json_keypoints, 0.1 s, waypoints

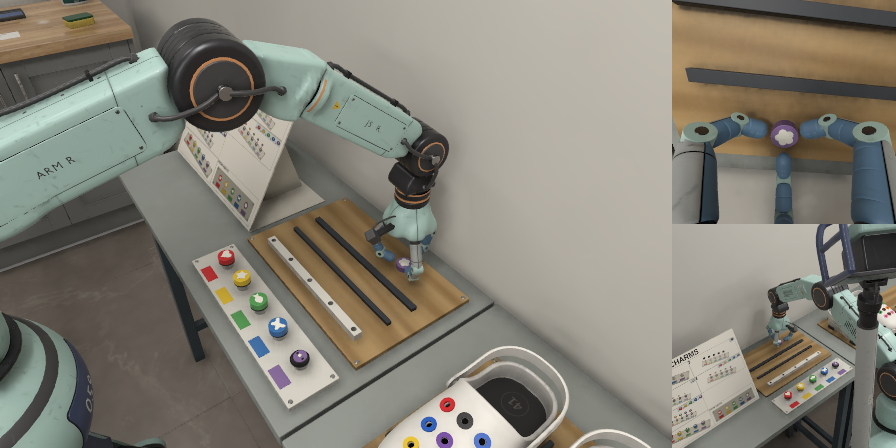R 636 24 9, 0 0 -100, 28 96 0, 40, tips 0 -28 133, 24 14 133, -24 14 133. Base. Camera 240 -521 640, 33 71 -63, 90 -43 -2
{"arm": {"points": [636.7, 23.8, 129.4, 628.0, -4.8, 9.4, 644.5, 52.6, 9.4], "thumb": [0.0, -28.1, 132.9], "index": [23.8, 13.7, 132.7], "middle": [-24.4, 13.6, 132.7]}, "base": [0.0, 0.0, 0.000]}

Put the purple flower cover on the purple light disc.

{"arm": {"points": [636.6, 23.9, 122.4, 628.1, -4.5, 2.4, 644.5, 52.5, 2.4], "thumb": [0.0, -28.0, 133.0], "index": [23.9, 13.8, 132.6], "middle": [-24.4, 13.7, 132.7]}, "base": [0.3, -0.2, 0.000]}
